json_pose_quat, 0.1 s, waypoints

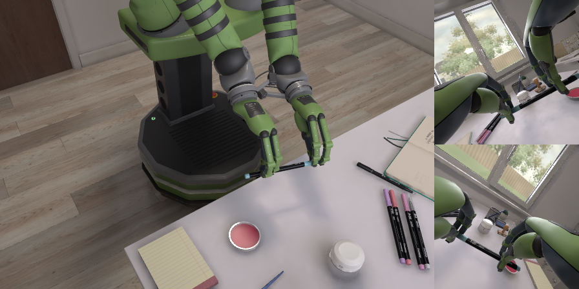R 730 -272 101, 39 -10 -92, 88 -24 40, 11, tips 16 27 146, 24 53 143, 6 53 143. L 762 -153 89, 63 -21 -75, -73 17 -66, 7, tips 15 -33 146, 24 -55 143, 6 -56 144. Camera 1124 -649 713, -59 38 -71, 54 84 0
{"right": {"position": [0.730, -0.272, 0.101], "rotation": [0.163, 0.776, 0.596, 0.125], "gripper": 0.011, "thumb": [0.016, 0.027, 0.146], "index": [0.024, 0.053, 0.143], "middle": [0.006, 0.053, 0.143]}, "left": {"position": [0.762, -0.153, 0.089], "rotation": [0.198, -0.573, 0.738, -0.295], "gripper": 0.007, "thumb": [0.015, -0.033, 0.146], "index": [0.024, -0.055, 0.143], "middle": [0.006, -0.056, 0.144]}}

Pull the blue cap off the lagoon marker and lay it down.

{"right": {"position": [0.731, -0.272, 0.100], "gripper": 0.021, "thumb": [0.015, 0.022, 0.147], "index": [0.024, 0.058, 0.144], "middle": [0.006, 0.058, 0.144]}, "left": {"position": [0.761, -0.153, 0.089], "rotation": [0.198, -0.573, 0.739, -0.295], "gripper": 0.000, "thumb": [0.017, -0.054, 0.144], "index": [0.021, -0.041, 0.137], "middle": [0.006, -0.048, 0.140]}}
